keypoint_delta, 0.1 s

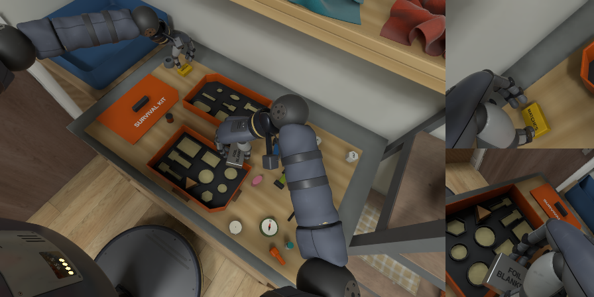R 40 544 268, 0 100 0, -98 0 22, 42, tips 14 -3 124, 24 53 125, 6 53 125, -10 42 59, -22 41 53. L -118 580 654, 0 100 0, -61 0 -79, 35, tips 15 -22 125, 24 -72 125, 6 -72 125, -10 -40 66, -21 -39 59. Base. Camera 642, 4 89 46, 100 -4 0

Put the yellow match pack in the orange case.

R482500505486501511513501489t500506501i500497499m501498499r500500500l501499501 L500500500503500504498500496t500500500i500500500m500500500r500500499l500500500 B500500500
